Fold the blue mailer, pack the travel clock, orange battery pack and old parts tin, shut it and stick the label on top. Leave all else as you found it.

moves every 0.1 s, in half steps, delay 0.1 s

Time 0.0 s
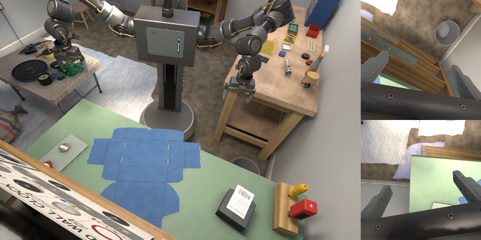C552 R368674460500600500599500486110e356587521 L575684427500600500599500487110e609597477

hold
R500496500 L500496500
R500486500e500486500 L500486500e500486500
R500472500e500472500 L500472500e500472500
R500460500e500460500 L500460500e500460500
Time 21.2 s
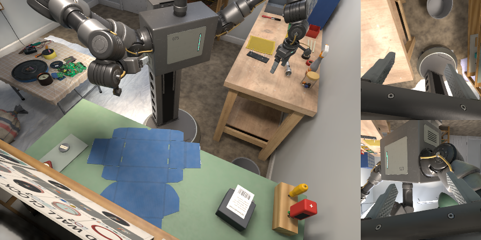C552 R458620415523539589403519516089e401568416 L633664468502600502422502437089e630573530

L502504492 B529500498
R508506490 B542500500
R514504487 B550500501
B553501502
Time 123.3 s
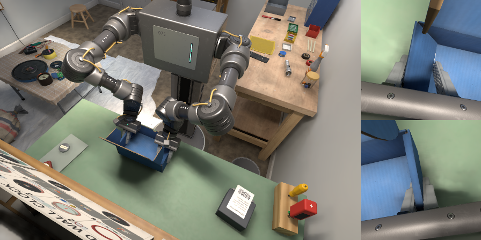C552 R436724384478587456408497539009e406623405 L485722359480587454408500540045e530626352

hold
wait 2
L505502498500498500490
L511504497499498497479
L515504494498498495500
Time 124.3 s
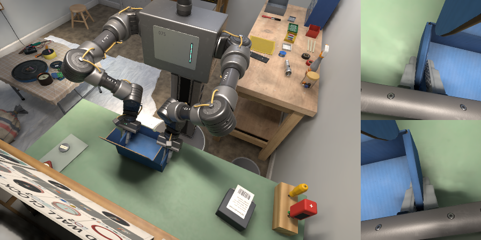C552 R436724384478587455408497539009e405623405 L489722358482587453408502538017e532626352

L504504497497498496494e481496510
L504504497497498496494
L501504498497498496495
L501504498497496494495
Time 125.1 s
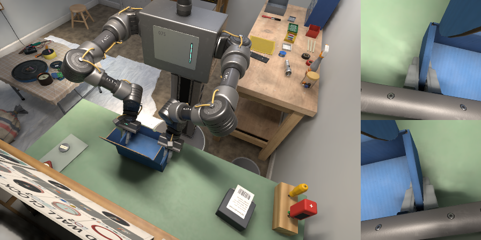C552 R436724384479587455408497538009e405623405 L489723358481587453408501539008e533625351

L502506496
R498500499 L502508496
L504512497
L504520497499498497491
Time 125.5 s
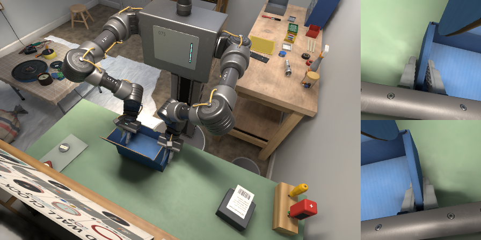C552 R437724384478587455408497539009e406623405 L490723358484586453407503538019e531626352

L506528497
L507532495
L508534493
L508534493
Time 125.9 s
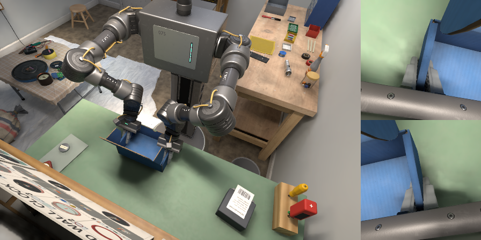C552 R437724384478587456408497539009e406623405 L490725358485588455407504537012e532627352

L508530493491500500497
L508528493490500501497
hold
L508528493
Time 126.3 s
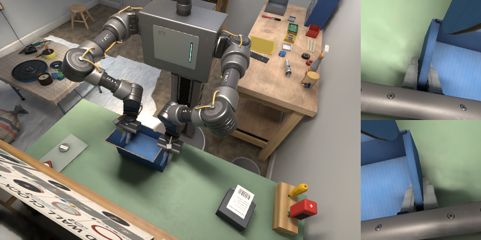C552 R437724384478588457408497539009e405623405 L490726358484589456407502538011e534627351

hold
hold
R498500495495500504508 L506520494
L503510495
R495498488 L500502496
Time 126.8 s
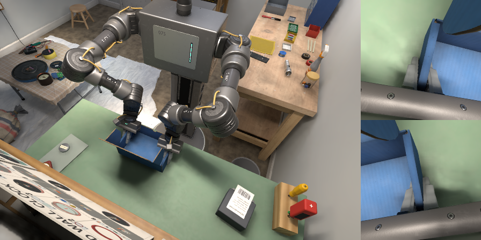C552 R437724384478588457408497539011e406623405 L490726358484589457407502537011e534627351

R495496484498502504500 L499494497488500500497
R492496482499504502500e504488497 L497494496488500500497
R494498483500504500500e500492500 L497496496
R495498488500504500500
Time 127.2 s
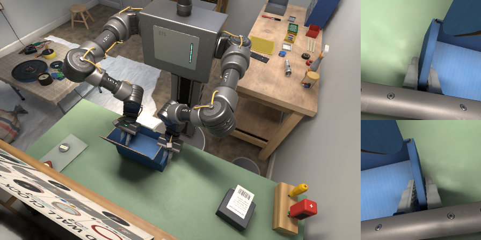C552 R435723381476587456409495540017e406622405 L490725358483587454407502538010e532627352

R498500495
hold
R500500500500500500483
hold
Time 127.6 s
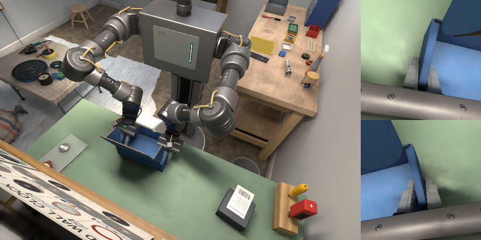C552 R435723380475587456409495542018e406622405 L489724358483587454407502537010e532627352

hold
hold
R501502498
hold
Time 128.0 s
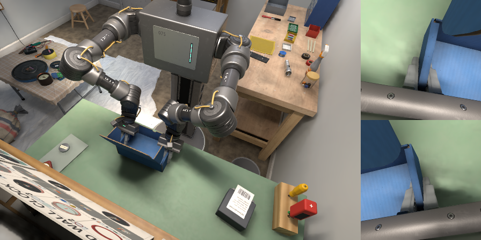C552 R435723380478587455408498540009e404622406 L490724358483587454408502538010e533627352

hold
hold
R501502498502504505510
hold
R499504497
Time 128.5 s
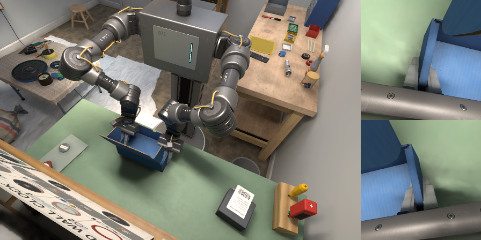C552 R435723380479587455408498540010e404622406 L490724358483587454408502538009e532627352

R498508499
R497514501
R496518503501502503490
R494526503
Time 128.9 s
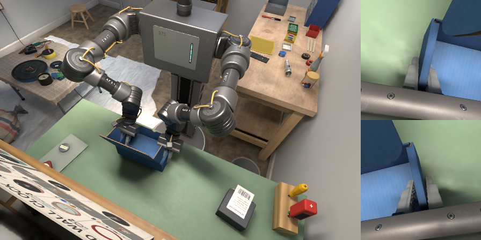C552 R435724380476587456409496541019e406623405 L489724359483587454407502538009e532627352

R492532502
R495536502
R494536503
R494534503495502504497
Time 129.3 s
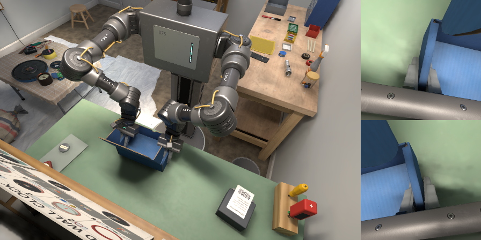C552 R434725380478588458409497541012e403623406 L490725359484588455407502537009e532627352

hold
hold
hold
R494532503
R494536503e520542493
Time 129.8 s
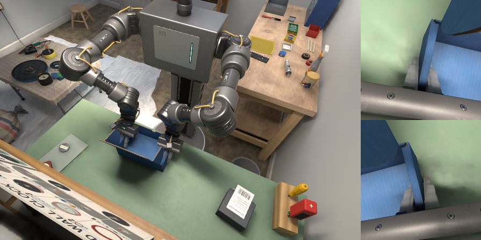C552 R434726380479589459409498541012e402623407 L490725359484588456407502537009e532627352

R494540503e514554496
R494542503e515558497
Re522550494
hold
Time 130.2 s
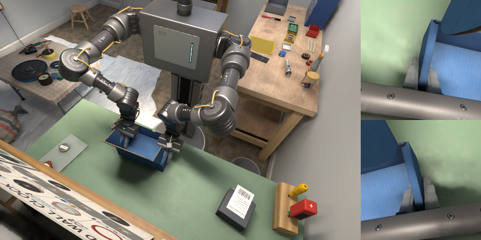C552 R435726380480589460409498541012e400626408 L490725359484588455407502537009e532627352

hold
hold
hold
R493526501 L498494499492498498500
R496514500 L498488504492496498521
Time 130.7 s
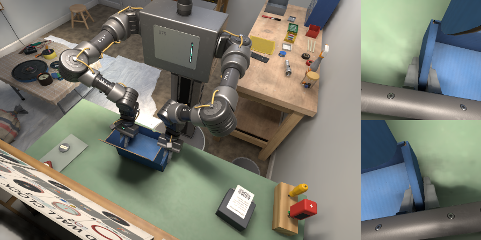C552 R435726380480590461409498541012e399626408 L490725359484588455407502537009e532627352

R496502498 L498482504e463480509
R498492499489504512495 L497474501e466468511
R497494496491504511504 L499444502e462426515
L501414498498498499506e475392516
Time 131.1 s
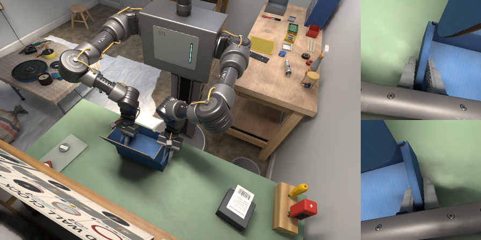C552 R435725380479588458409498542011e401626407 L489721359485587453407503536026e528623353

R494502499499500506504 L498398499503494504500e499390513
L494400499510486508507e527400508
L488410498521472516500e555418500
L481416494530458524507e577436492
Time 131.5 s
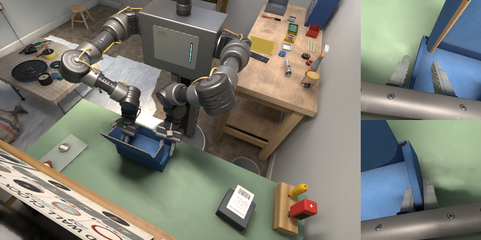C552 R435724380478587456409498541010e402626407 L489702359485587454405500532039e528602355

R496504498 L477418492536452527500e584450492
L476418494536450529506e583458495
L475422495536450529500e577468497
L475424491536452529507e569478499
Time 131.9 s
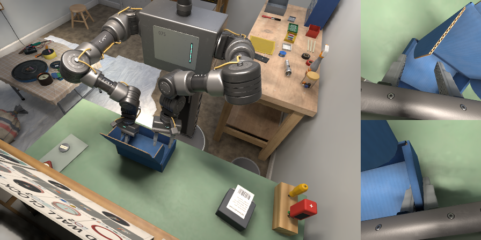C552 R435724380478587456409498541010e401626407 L484684358481593470402479497052e544590354

L473430483536452529500
L469438474536450527540
L460446457536450518540
L452452442538448510536
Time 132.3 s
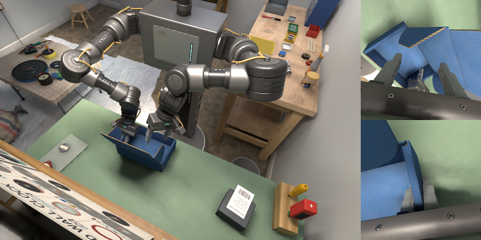C552 R435724380478587456409498541010e401626407 L479669355470594485416467457074e557587354

L446464429539450503500
L444476419538452501500
R496504498499502506500 L443484414537452500500
L447494418535454499500e405512514
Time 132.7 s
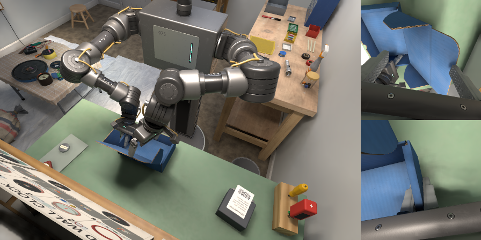C552 R435724380478587457409498541010e401626407 L468661341470595501439482423110e549588354

L460524437526464498500e421522511
L472552455513478501500
L488576477506490501500
L499582490502496501476
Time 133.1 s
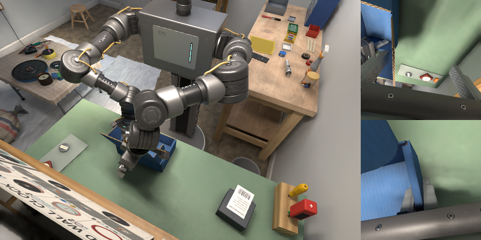C552 R435724380478587456409498541010e402626407 L459665328469594513461499408110e533594356

L504556502
R496502498 L505522507498500499460
L503510511497502501468
L502506513497502501460
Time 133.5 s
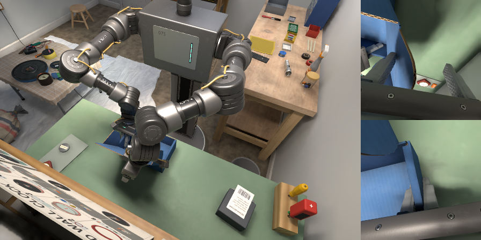C552 R435725380479589458409498541010e401626407 L459676328468594513463501407078e533601354

L504504509498500499472
L504502509498500499462
L504502509
L504502509500500500490
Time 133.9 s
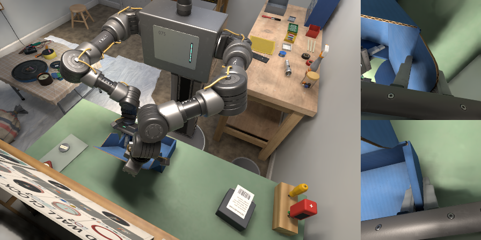C552 R435725380478588457409498541010e401626407 L460676330469594513462500407024e535601353

L503500504500500500496
L502502501
hold
hold
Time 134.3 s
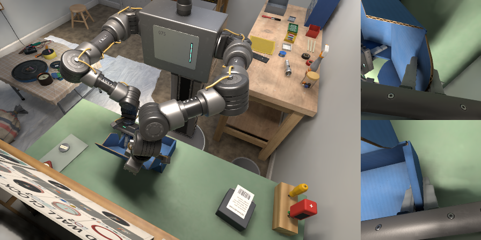C552 R435724380478588458409498541010e401626407 L460676332469594514462501408010e536601353

hold
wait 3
R500500500500500500500 L500500500500500500500
hold
hold
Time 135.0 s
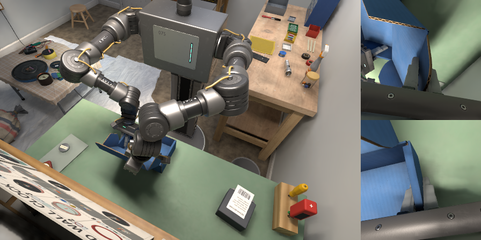C552 R435725380479588458409498542010e401626407 L461676332469594514462502408009e536601353

hold
hold
R500500500494500506500 L500502496496498503500
R498500499492500510500 L501504494491498504500
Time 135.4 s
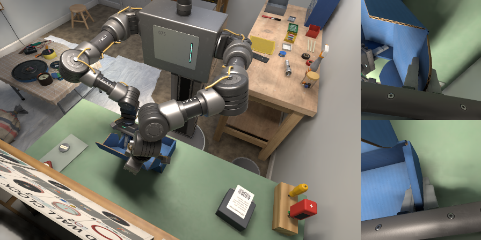C552 R435725380479588458409498542009e401626407 L460676332469594515462502408009e536601353

R498500499492500510500 L501510494476498510500
L501514494460498514500
L501514494454500518500
R496502498495500509500 L500512496453500520500
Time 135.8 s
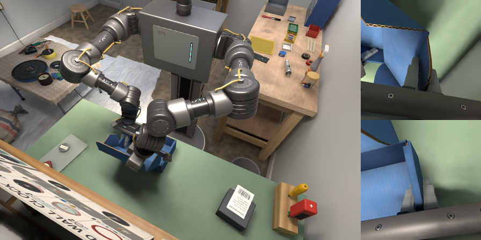C552 R435724381478588457409498542010e402626407 L460677331462593497462481409009e543602351

R496502498 L498514495452498521500
L498518495450498520500e539524492
L499520493450500520500e527532492
L498522495452500521500e523542492
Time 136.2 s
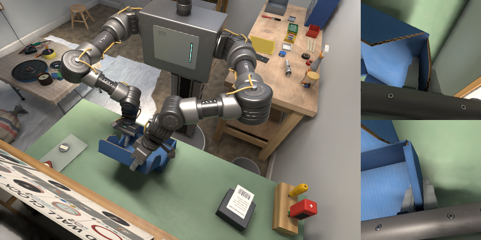C552 R435725381478588458409497542010e402626407 L460680330450580467468447422009e553605349

L498526495453500520500e518556492
L498526495454500518500e517564494
L498526495456500517500e519570495
L497526496459500516500
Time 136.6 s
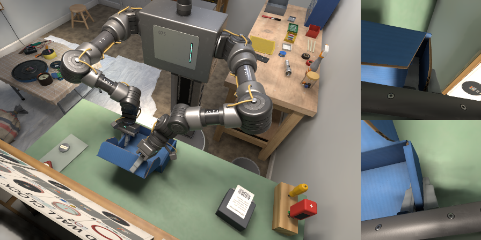C552 R435725381478588458409497542010e402626407 L459683328440557444477420444008e557615347

L501522498470500513500e518564501
L504514500484498507500
hold
hold
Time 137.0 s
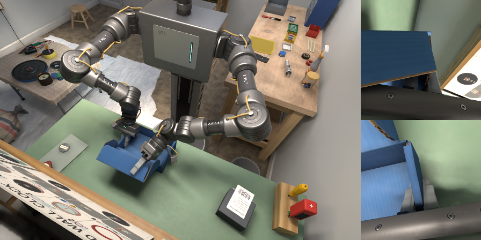C552 R435725381478588458409497541010e402626407 L459686327436542435484411458009e560626347

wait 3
R495500497
hold
hold
Re524504490 L501506503e498504499
R495498497e524504490 Le501508498
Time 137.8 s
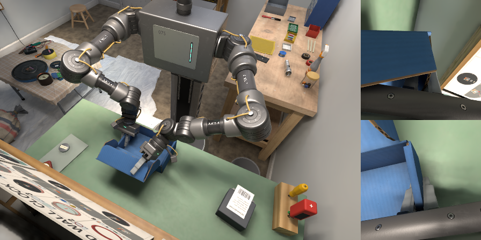C552 R435725381478588458409497541010e402626407 L459686327437542435484411458009e560626347

Re524506490 Le503512499
Re522508489 Le504514500
Re522508489 Le504516500
R495500497e524508490 Le504518500
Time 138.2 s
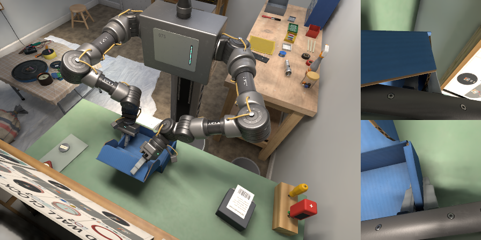C552 R435724381478588458409497541010e402626407 L459686327437542435484411458009e561627347

Re524508490 Le503516499
Re524508490 Le503514499
R495502497 L499506502
hold
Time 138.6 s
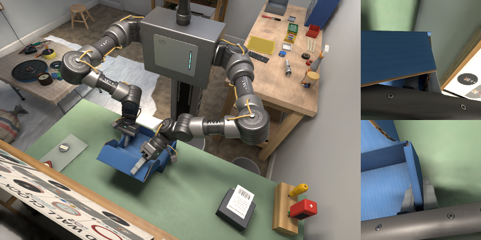C552 R435724381478588458409497541010e402627407 L459686327437542435484411458009e561630347

hold
hold
L501504503503502499516
L501492510515502494500
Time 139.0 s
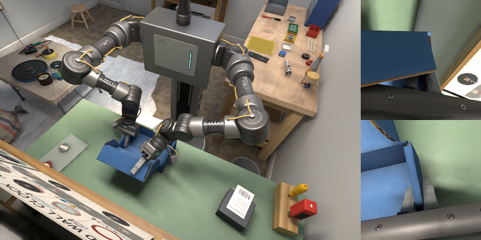C552 R435725381478588458409497541010e402627407 L459686327437542435483411458009e561630347

L503480515526502489500
L505470519535500487500
L507468516536500485500
R497498501494500511500e537494486 L508470514536500484500
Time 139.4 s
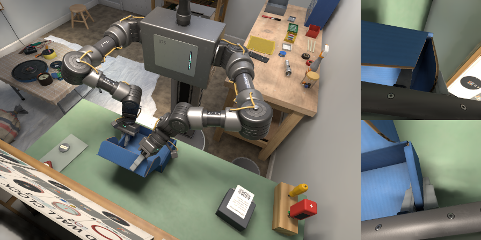C552 R435724381478587456409497541010e402628407 L460681330440558445477422443025e560623347

R496492503493498512521e546482482 L508468514538500485510e489438512
R498488504e545474484 L507462513537498486500
R499478502e543458487 L505452512536500485500
R501450503e536432497 L504452514536500484500
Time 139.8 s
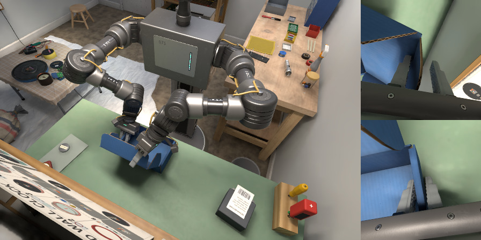C552 R435722381475585454409495541025e406624405 L461674333447576463469442425035e558611349

R498414504e517408511 L503446511536500485500
R492406518504498497500e484408530 L508450511537500486500
R477420533507498492500 L514454512535500487500
R446462527508506490500 L529466514523500492500
